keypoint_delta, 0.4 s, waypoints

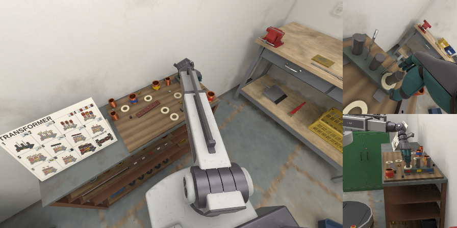R 147 720 775, 0 100 1, 74 -1 67, 68, tips 15 6 122, 21 89 123, 4 89 123, -12 89 120, -27 89 104. Base. Camera 837, 0 82 57, 100 0 0

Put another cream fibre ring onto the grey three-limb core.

R453448445517500483481500514t500499500i500500500r500500500l500500500 B500500500
